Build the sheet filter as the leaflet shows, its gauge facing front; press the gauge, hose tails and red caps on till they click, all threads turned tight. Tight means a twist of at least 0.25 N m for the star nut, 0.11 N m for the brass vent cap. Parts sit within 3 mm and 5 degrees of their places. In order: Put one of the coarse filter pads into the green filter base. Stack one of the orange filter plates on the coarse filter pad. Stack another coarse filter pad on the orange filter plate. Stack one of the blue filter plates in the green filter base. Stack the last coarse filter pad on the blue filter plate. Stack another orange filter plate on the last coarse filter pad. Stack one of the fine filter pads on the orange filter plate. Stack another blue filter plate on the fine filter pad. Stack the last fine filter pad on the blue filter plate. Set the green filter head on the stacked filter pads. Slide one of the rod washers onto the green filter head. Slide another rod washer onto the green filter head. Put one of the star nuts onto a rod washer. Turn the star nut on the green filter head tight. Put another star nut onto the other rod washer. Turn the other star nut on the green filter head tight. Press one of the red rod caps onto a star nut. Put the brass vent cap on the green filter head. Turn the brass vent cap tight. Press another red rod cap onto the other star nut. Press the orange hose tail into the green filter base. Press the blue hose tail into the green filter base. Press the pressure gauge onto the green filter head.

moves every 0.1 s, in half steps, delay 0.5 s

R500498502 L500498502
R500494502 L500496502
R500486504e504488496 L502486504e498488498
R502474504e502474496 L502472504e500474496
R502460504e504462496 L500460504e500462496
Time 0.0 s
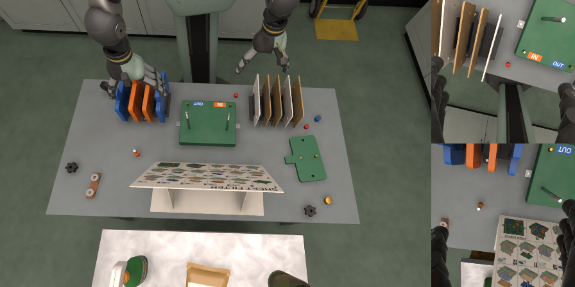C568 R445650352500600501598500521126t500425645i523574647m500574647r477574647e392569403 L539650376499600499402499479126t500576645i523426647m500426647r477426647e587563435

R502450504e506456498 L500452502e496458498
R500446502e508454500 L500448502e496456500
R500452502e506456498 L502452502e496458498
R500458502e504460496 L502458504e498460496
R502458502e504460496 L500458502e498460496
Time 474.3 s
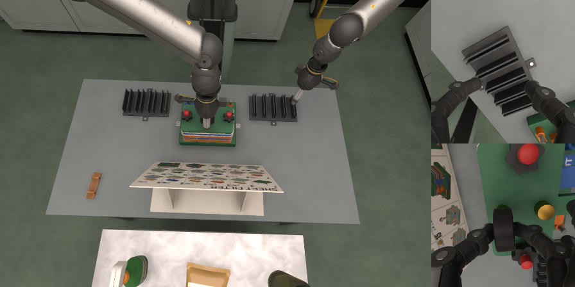C568 R497680346500600504503496600013t500485643i523577645m500516646r477578645e435573366 L582688375499600499446499416049t500535645i523398629m500467646r477400631e637584412

Rt500526486m500459475
hold
Rt500520491m500468484
Rt500507497m500489496
Rt500500499m500501500
Rt500500499
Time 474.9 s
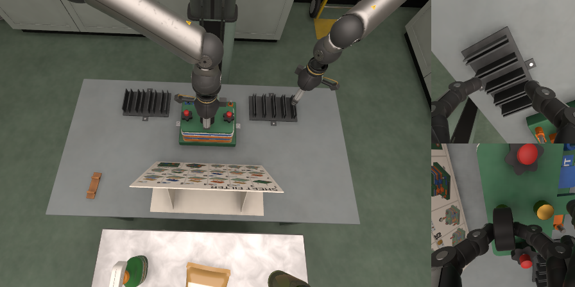C568 R497679346500600505502495600013t500485644i523577645m500515646r477578645e434573366 L582688374499600499446499416049t500535645i523398629m500467646r477400631e637584412

Rt500500499
Rm500500499
Rt500498500m500502499
Rt500493500i500508496m500507499r500508496
Rt500490501i500514493m500508500r500516491
Rt500493501i500518490m500506501
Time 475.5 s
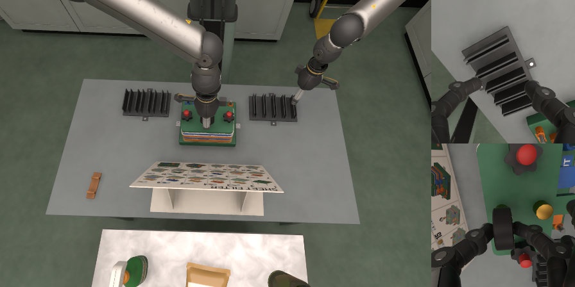C568 R497679346500600505503495600017t500482644i523577645m500517647r477578645e434572366 L582687375499600499446499416049t500535645i523398629m500467646r477400631e637584412

R498496502t500497501i500516490m500502501r500513492
R494476502t500496500i500512491m500503500r500510493
R486456505t500493500i500507494m500506500r500508494
R454462510t500490500i500504496m500510500r500506495e460472510 L498498502
R417482517t500489500i500503497m500511500e427476517
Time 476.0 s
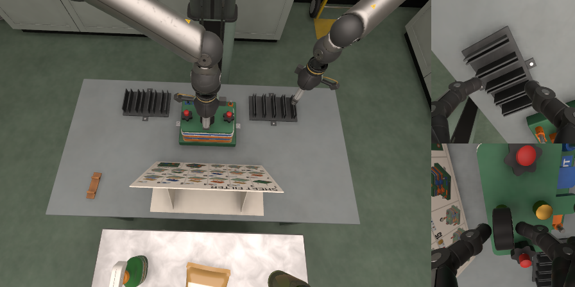C568 R497679346500600505503495600030t500476644i523587641m500523646r477587640e434572366 L582687375499600499446499416049t500535645i523398629m500467646r477400631e637584412

R391498519498500500500i500504496
R377506521i500504496m500505500
R379508521t500497500r500501499
R381510523500500500500
R383510523e408500548
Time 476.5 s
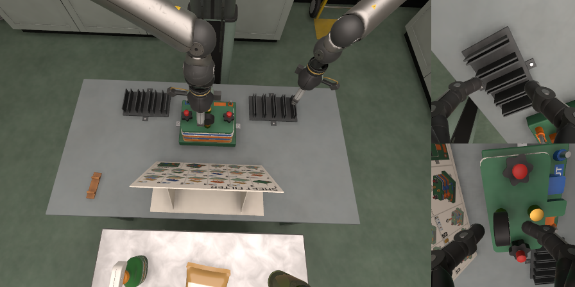C568 R490672347500600505503495600046t500467645i523599632m500531647r477601631e429568367 L583688375499600499446499416049t500535645i523398629m500467646r477400631e637584412

R381512527498500500500e412500556
R385516537
R390520549e413528568
R400526560498500502500e415540574
R407534572e419550581
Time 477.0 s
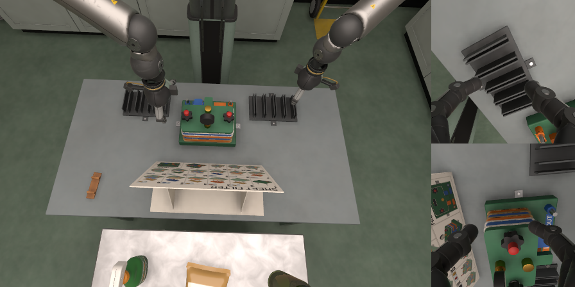C568 R458674352500600504502496600059t500461645i523599632m500537646r477602629e401566376 L582688374499600499446499416049t500535645i523398629m500467646r477400631e637584413

R421536577e426550587
R429536579
R445530568498500500500
R460522554
R477512531
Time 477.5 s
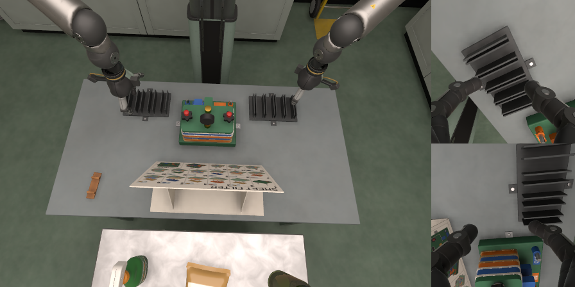C568 R429680363500600502502498600059t500461645i523599633m500538646r477602629e376571395 L582687375499600499446499416049t500535645i523398629m500467646r477400631e637584413

hold
hold
hold
hold
hold
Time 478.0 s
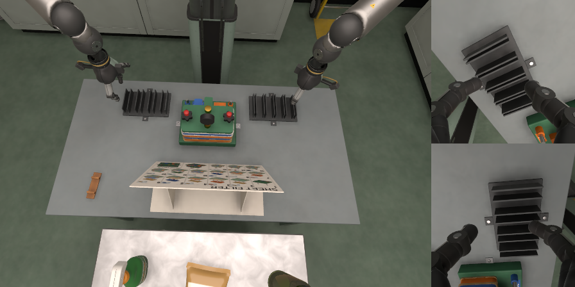C568 R413688380501600500502499600059t500461645i523599633m500538646r477602629e360582417 L582687375500600499446499416049t500535645i523398629m500467646r477400631e637584412

hold
hold
R502500502
hold
hold
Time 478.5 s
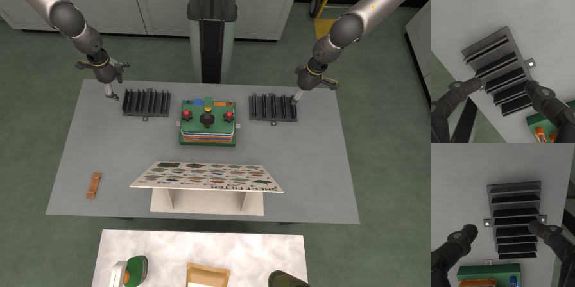C568 R413688381501600501502499600059t500461645i523599633m500538646r477602629e359582418 L582688374500600499446499416049t500535645i523398629m500467646r477400631e637584412

hold
hold
hold
hold
hold
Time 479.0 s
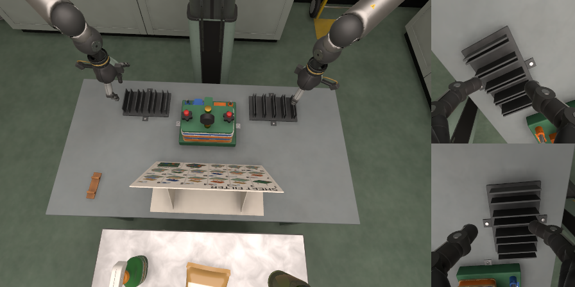C568 R413688381500600501502499600059t500461645i523599633m500538646r477602629e360582418 L582687375500600499446499416049t500535645i523398629m500467646r477400631e637584412

hold
hold
hold
hold
hold
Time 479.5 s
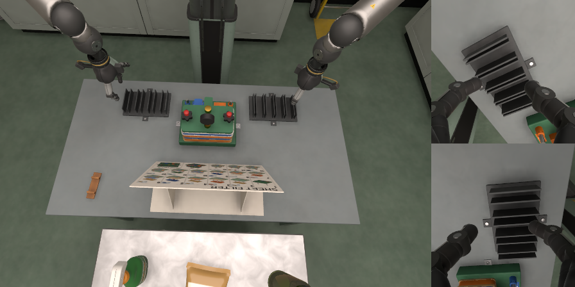C568 R413688381501600501502499600059t500461645i523599633m500538646r477602629e360582418 L582687375500600499446499416049t500535645i523398629m500467646r477400631e637584412

hold
hold
hold
hold
hold
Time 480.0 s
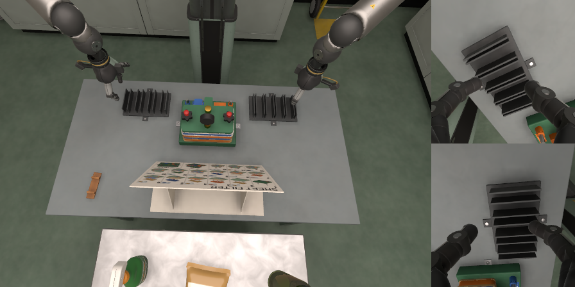C568 R413688381501600501502499600059t500461645i523599633m500538646r477602629e360582418 L582687375500600499446499416049t500535645i523398629m500467646r477400631e637584412

done
